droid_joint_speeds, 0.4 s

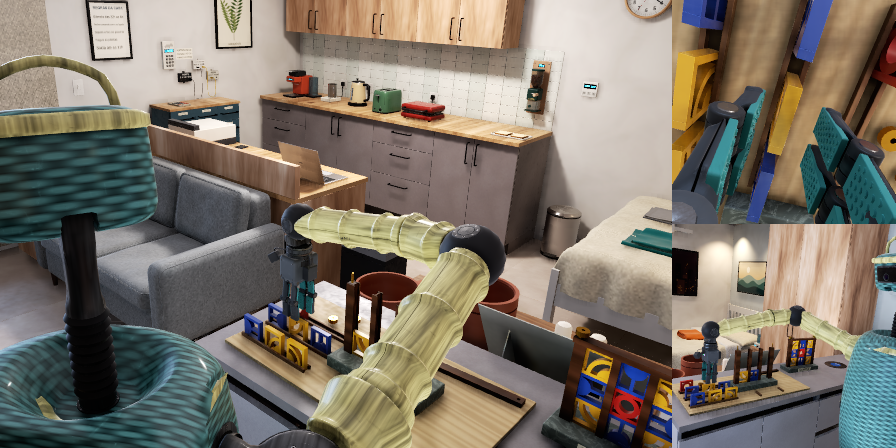R joints 108 28 70 88 106 80 0, 824 -65 104, 0 0 -100, 82 -57 0, 40. Torso joints 689. Base. Camera -429 -320 821, 93 12 -36, 15 -99 4

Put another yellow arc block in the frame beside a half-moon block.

[-0.04, 0.00, -0.03, 0.01, -0.03, -0.05, 0.01, 0.65, 0.000, 0.000, 0.000, 0.000]
